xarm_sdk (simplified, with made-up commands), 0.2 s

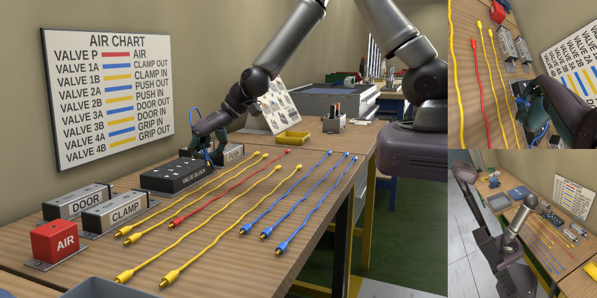R 560 183 90, 18 -11 -98, 73 68 6, 2, tips 18 35 106, 18 59 108, 6 45 62, -10 43 55, -22 42 51. Base. Camera 47 1049 366, 46 -86 -24, -89 -47 -2
arm.set_servo_cartesian([560.4, 183.4, 90.3, 176.4, 11.9, 132.0])
arm.set_gripper_position(17)
arm.move_thumb(17.7, 35.1, 106.3)
arm.move_index(18.5, 59.0, 108.3)
arm.move_middle(6.4, 45.0, 62.2)
arm.move_ring(-9.9, 43.2, 55.3)
arm.move_little(-22.0, 42.0, 50.6)
base.move(0.0, 0.0, 0.0)

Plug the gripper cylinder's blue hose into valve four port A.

arm.set_servo_cartesian([593.0, 150.0, 103.5, 176.0, 23.4, 133.4])
arm.set_gripper_position(0)
arm.move_thumb(18.7, 45.1, 101.3)
arm.move_index(19.9, 49.0, 102.4)
arm.move_middle(6.4, 44.8, 62.8)
arm.move_ring(-10.1, 43.5, 55.2)
arm.move_little(-21.6, 42.0, 50.6)
base.move(0.0, -0.1, 0.0)
